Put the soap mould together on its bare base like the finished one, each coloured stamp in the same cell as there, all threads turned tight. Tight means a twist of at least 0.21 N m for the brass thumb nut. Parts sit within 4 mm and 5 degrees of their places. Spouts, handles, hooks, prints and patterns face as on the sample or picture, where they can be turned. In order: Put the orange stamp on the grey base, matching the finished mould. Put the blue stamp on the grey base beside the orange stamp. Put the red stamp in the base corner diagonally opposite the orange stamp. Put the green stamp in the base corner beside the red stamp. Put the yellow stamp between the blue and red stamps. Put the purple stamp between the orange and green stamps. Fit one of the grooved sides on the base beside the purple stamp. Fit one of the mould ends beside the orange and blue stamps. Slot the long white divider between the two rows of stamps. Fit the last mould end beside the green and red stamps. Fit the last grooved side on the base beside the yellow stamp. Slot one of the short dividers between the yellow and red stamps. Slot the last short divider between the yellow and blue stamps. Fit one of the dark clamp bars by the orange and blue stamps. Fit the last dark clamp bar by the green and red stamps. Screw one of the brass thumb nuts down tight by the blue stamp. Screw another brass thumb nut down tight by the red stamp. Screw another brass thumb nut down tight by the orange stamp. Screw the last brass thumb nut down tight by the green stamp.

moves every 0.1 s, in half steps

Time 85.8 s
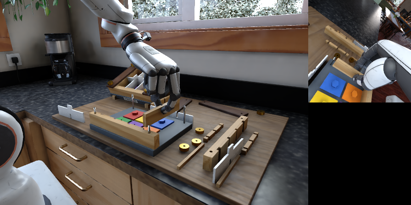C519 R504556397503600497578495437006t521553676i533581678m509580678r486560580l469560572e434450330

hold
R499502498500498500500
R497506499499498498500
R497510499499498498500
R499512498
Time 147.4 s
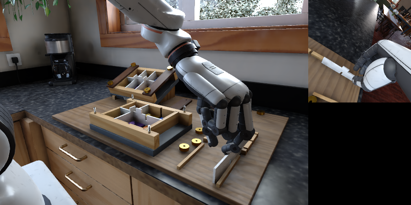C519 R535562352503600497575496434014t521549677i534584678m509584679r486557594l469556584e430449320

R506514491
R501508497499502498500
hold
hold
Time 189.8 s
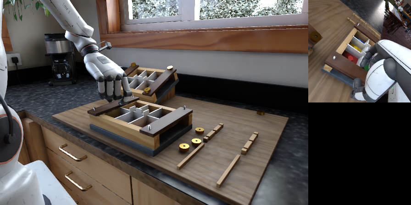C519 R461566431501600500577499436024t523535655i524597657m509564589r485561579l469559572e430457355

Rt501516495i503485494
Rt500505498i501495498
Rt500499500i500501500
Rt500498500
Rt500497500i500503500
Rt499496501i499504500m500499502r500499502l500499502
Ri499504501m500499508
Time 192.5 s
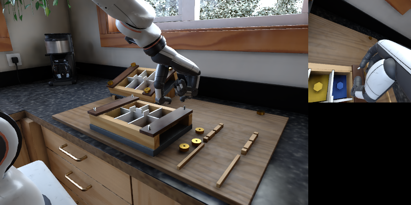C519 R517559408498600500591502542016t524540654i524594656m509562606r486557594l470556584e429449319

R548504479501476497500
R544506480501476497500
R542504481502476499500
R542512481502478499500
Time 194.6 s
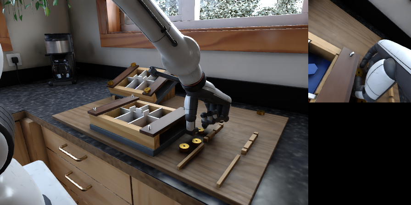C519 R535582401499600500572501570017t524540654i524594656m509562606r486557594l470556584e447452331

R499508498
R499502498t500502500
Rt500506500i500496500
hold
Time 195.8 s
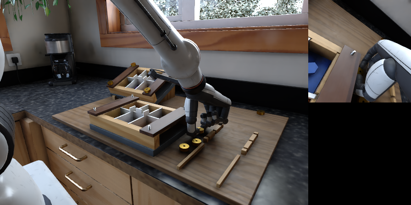C519 R535583401499600500572501570007t525546653i525587655m509561600r486557589l470556580e448452331

R497466499r500500496
R497450499500502500500m500500496r500501496l500501497
R495436503500504500500t502516494m500500496r500501496l500501497
R492432505500508500500
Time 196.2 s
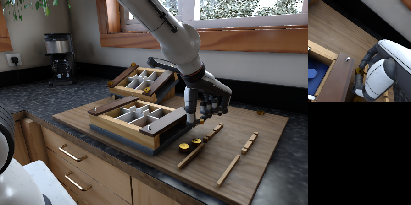C519 R534573401499600500573500569007t525546653i525587656m509561594r486558584l470558576e442451328

R485440509500514500500m500501496r499501497l500501497
R481450514500520500500
R479456515498522501500r499502498l500501498
R476464518498524501500m500502498r500502498l500501499
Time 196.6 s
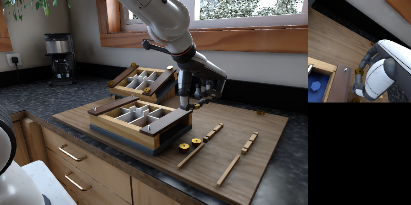C519 R531562404499600500581500558007t525546653i525587656m509562591r486559581l469559573e434450324

R474472519498528501500
R473478521500530500500r500502499
R475486520500528500500
R477498516500524500500
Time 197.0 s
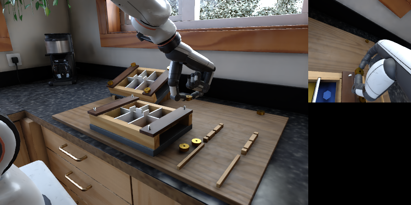C519 R525557408500600500592500540008t525546653i525587656m509564589r486561580l469559572e432449322

R484510512500518500500
R493518504
R498516501
R499506498
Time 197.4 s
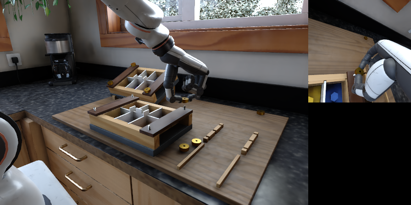C519 R523560410500600500595500532008t525546653i525587656m509564589r486561580l469559572e433449324

hold
hold
hold
R501504497
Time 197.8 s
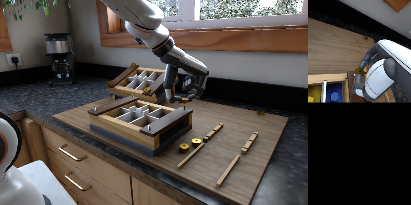C519 R523560410500600500595500533008t525546653i525587656m509564589r486561580l469559572e433449324

R501510497
R501514497
R501514497
R498514497
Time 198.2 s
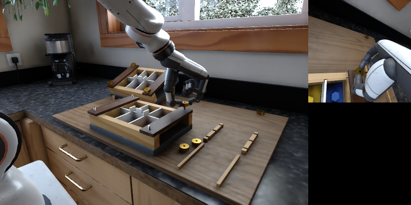C519 R523563410500600500595500533008t525546653i525587656m509564589r486561580l469559572e434450325

R499514498
R499508498
hold
hold
hold
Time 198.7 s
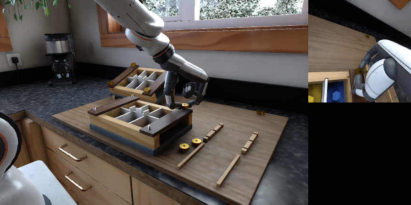C519 R523565410500600500595500533008t525546654i525587656m509564589r486561580l469559572e434450326

R499498498500520500500t502518492i503481490
R499498498500544500500t503520491i504480489
R497498499500568500500t503522490i505478488
R497498499500588500500
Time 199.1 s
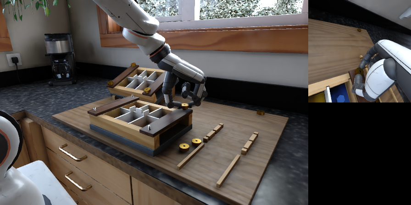C519 R523565409499600500600501503008t524546654i528587656m509564589r486561580l469559572e437450330

R497498502498596501500
R497498507498596501500t506522490
R497496507498598501500
R499496506498600501500t511522490
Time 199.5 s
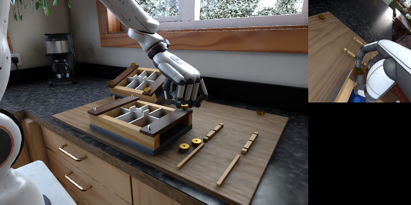C519 R522565409500600501577500436004t518548653i539583655m509564589r486561580l469559572e445455346

R501496506498604501500
R503498505499604503500t512520490i490481488
R503498505499604503500t513519491i490482489
R505498504499602503500
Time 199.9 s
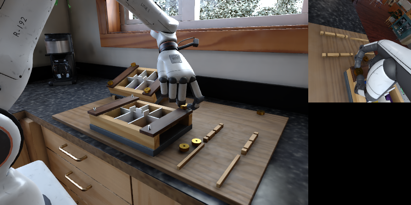C519 R521565411501600500510500401004t519548654i538584656m509564589r486561580l469559572e458466362

R505498504502602503500t513518492
R504498502502604503500i501482491
R506498501502602503500i503483491
R507500500502602503500
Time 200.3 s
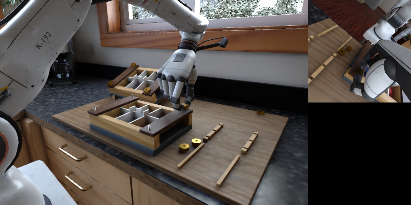C519 R522565412500600499438499421008t530547654i525587656m509564589r486561580l469559572e471476367

R506500499503600501500t502521490i504481490
R507498496503596501500
R504498495504580502500t501510496i502490496
R504498495504556502500t501500500i499500500
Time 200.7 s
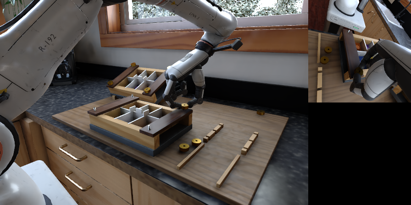C519 R522565413500600498402499479008t530546654i526587656m509564589r486561580l469559572e477476361

R501498494504532500500t501499500i499501500
R501498494504514500500t501499500i500501500
Rt501498500i500501500
Rt500497500i499503500
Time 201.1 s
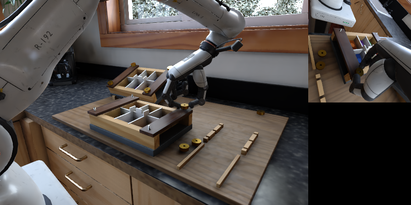C519 R523565412499600499400499494011t530544655i525589657m509564589r486561580l469559572e478475358

hold
R499498498502490499500i500503499
R498498497502476499500t498499500i500501500m500499505r500498503l501498503
R498498497500452500500t496500500m500499508r500496505l501497504
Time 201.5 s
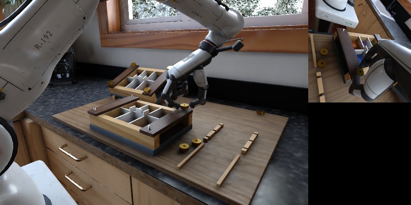C519 R523565412500600500401500485015t530542655i524592656m509564590r486561580l469559573e477475358

R498498497500426500500t496500500m500499508r500497509l501497508
R496500498498410501500t497500500m500500509r500500506
R494500499497400499500t498500500m500499508r500500504
R496500498496394498500m500499507r500500503l500500502
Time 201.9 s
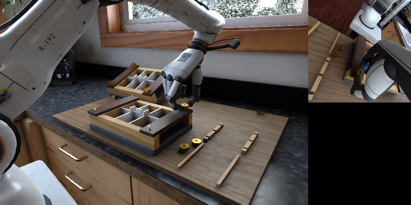C519 R522565412499600501428500430015t526541655i524592657m509562602r486558589l470556580e473476365

R497498495496392498500t499500500m500500503r500500503l500500503
R497498495497394499500m500500502r500500503
R498498497499392498500r500500503l501500502
R500496496499394498500r500499502l501500502
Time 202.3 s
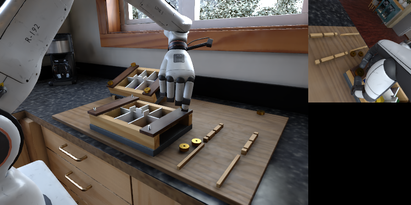C519 R522565411499600501501501400014t525541655i524592657m509562605r486558592l469556583e460468363

R500496496499396498500
R501496494499394498500
R501496494501396497500
R500498496501396497500
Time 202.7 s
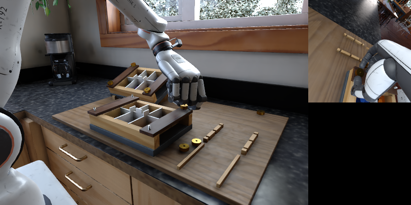C519 R523565410498600499571501429014t525541655i524592657m509562606r486557594l470556585e447457350

R498498497501396497500
R501498497502398499500
R501496497503406498500
R501496497503410498500t499502500i500497500
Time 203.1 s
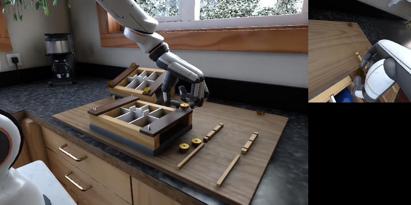C519 R523565410499600498600501497014t525541655i524592657m509562606r486557594l470556585e438451332

R501496497503438498500t500505500i501494500
R501496497504470500500
R499498498504494500500t500499500i500498500
R501498497502512499500t500506497i501492496m500500498r500500498l500500498
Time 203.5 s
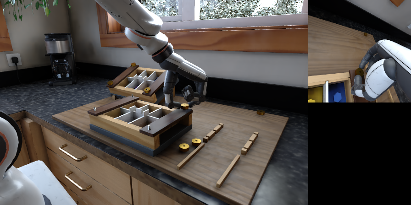C519 R523565410499600500596501526011t524543655i525589658m509562606r486557594l470556585e435450327

R499500498500542500500t502515493i503484491m500500495r500500496l500500496
R497500499500574500500t503523489i505477487r500500496l501500496
R497498499500592500500t503521490i504479488m500500495r500500496l501501496
R498498501500596500500t504522490i503479489m500500495r500500496l501501496
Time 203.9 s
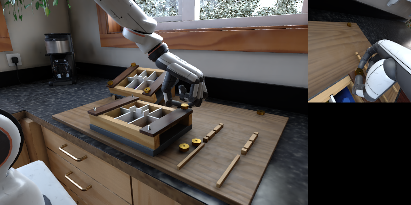C519 R523565410499600501598501479007t523545654i528586656m509562600r486557589l470556581e439451335

R497498502498600501500r500500496
R498498501498602501500m500500496r500501496l500501497
R499498503498606501500m500500496r500501496l500501497
R499498503498604501500
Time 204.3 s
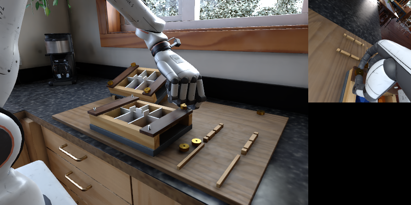C519 R522565410500600500556500417007t522546654i527586656m509562595r486558584l470558576e450459353

R499498503498606501500t506522489i502479488m500500496r499501496l500501497
R501498502499606503500
R501498502501604502500m500501497r499502498l500501498
R501498502501606502500
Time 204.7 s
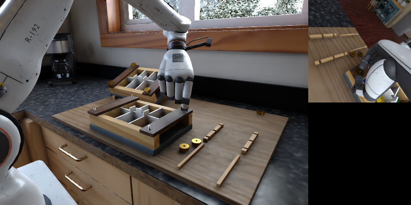C519 R522565411500600499481500402007t523546654i525587656m509562591r486558581l469559573e463470365

R503498501501606502500m500502498r500502499l500501499
R503498501501604502500
R503498501501604502500
R503498498504600502500
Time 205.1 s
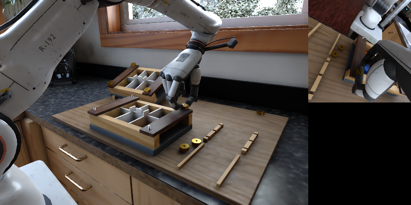C519 R522565412500600498417499444008t524546654i525587656m509564589r486560580l469560572e475477365

R503498498504590502500t503514494i503487494
R503498498503566501500t500502499i500497499
R501498497503540501500t500499500i499501500
R501498497t500498500i499501500
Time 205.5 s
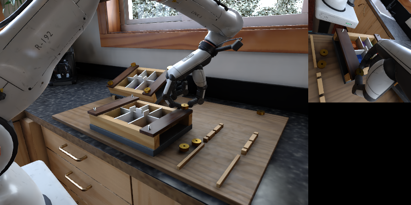C519 R523565412500600499400500491010t523544654i525588657m509564589r486560580l469560572e477475358

R502498499503504501500t501498500i500502500
R500498500t501498500i500502500
Rt500497500i500502499
Rt500499500
hold
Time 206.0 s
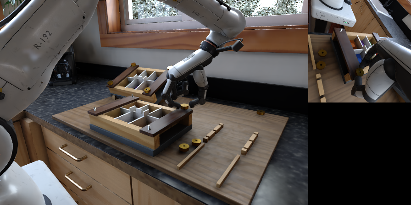C519 R523565412499600500400499493015t524541654i525591656m509564589r486560580l469560572e477474357

R496498498m500498506r500500504l501497503
Ri500501500m500497510r500498505l500498504
Rm500497511r500496506l501497508
Rm500500509r500498508l501499505
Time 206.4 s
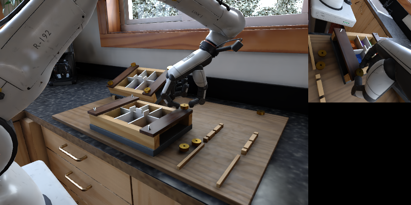C519 R523564412499600500400499493013t524542654i525592656m509561599r486557586l469557578e477474357

Rm499501507
Rr500501505l500500502
R499498498500488500500r500500503l500500502
R499498498500470500500r500500503l500500502
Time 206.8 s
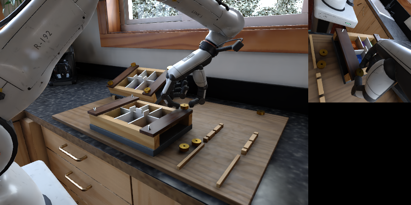C519 R523564412499600500401499486014t524542654i525592656m508562605r486557592l469556582e477474358

R497500499500444500500l501500502
R496500498500420500500l501500502
R496500498499404498500m500500501
R496498498497398499500l500499501
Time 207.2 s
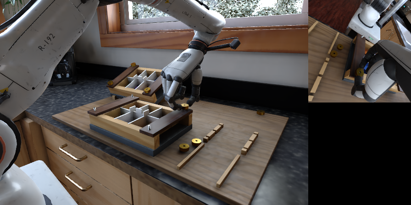C519 R522565412499600501427501432014t524542654i525592656m508561605r486557594l470556584e474476364

R495498496497396499500l500499501
R497498495496396498500
R497498495498394497500
R500498496498392497500
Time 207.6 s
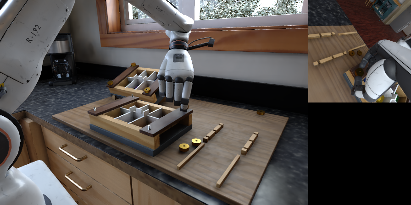C519 R522565411499600501495501400014t524542654i525592656m508561605r486557594l469555584e463470365

R500496496499392498500
R500496496499392498500
R501496494499394498500
R501498494501396497500
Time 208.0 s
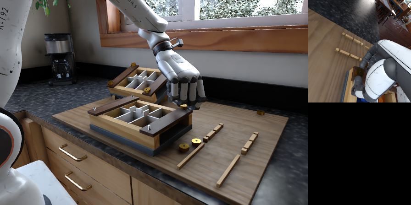C519 R522565410498600499569501427014t524542654i525592656m508561605r486557594l470555584e449458353

R501498497501396497500
R498496497501398497500
R500496496502400499500
R500498496504406500500
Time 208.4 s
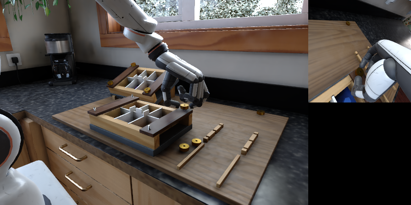C519 R523565410498600498600502493014t524542654i525592656m508561605r486557594l470555584e439451335

R501498497503416498500t501503500i500497500
R501496497503446498500t501504500i500496500
R502496499503476498500i500495500
R500496500503500498500t500499501i499500500
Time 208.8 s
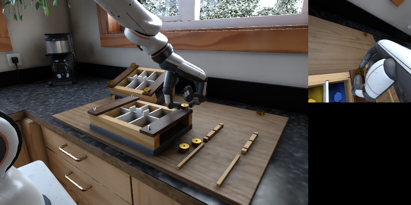C519 R523565410500600499596501527011t524544654i525590657m509561605r486557594l470555584e435450327

R499498498503520501500t501504498i501494497m500500499r500500499l501500499
R497500499501552502500t502513494i503486493m500500496r500500496l501501497
R497500499500580500500t502521490i504479489m500500495l501501496
R497498499499594498500t502520491m500500495r500500496l501501496
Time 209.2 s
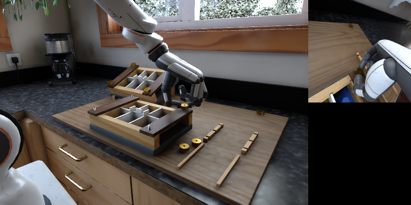C519 R522565410499600501598501482007t524546653i525588655m509561601r486557590l470556581e438451332

R497498499497598499500t503521491i504479490m500500495r500500496l501501496
R498498501498600501500t503522490m500500496r500500496
R498500501498604501500m500500496r500501496l500501497
R498500501498604501500m501500496r499501496l500501497
